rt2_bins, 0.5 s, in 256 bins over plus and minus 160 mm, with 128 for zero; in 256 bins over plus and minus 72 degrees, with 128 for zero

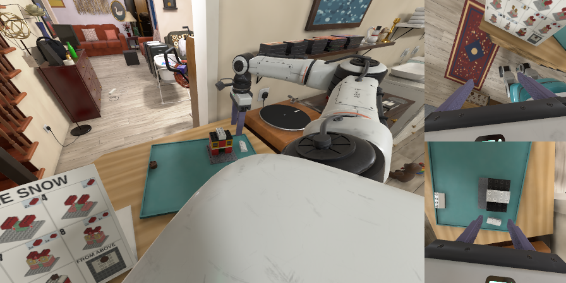R 301 -618 137, 0 0 -100, 62 -78 0, 71. L 268 258 382, 0 0 -100, 0 -100 0, 128. Base. Head -60 40. Camera 112 -74 533, 38 -66 -65, -87 -50 0

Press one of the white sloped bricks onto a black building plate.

0 103 107 70 128 128 119 113 128 128 128 128 128 128 0 128 128 128 128 128
